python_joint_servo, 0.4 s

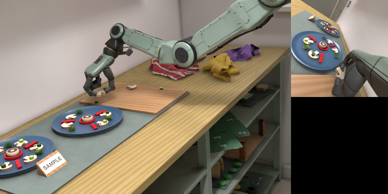R joints 9 50 54 35 -88 -64, 799 15 58, 1 2 -100, 52 86 2, 19, tips 22 29 129, 23 81 131, 8 52 82, -14 49 73. Torso joints 603. Base. Camera -275 1278 627, 53 -78 -34, -84 -53 -10
arm.servo_j([0.155, 0.880, 0.937, 0.612, -1.534, -1.117])
arm.gripper.move(0.019)
arm.move_thumb(0.022, 0.029, 0.129)
arm.move_index(0.023, 0.081, 0.131)
arm.move_middle(0.008, 0.052, 0.082)
arm.move_ring(-0.014, 0.049, 0.073)
torso.move(0.603)
base.move(0.000, 0.000, 0.000)

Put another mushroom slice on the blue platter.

arm.servo_j([0.047, 0.840, 0.990, 0.604, -1.530, -1.084])
arm.gripper.move(0.017)
arm.move_thumb(0.022, 0.030, 0.128)
arm.move_index(0.023, 0.078, 0.130)
base.move(0.000, 0.000, -0.001)
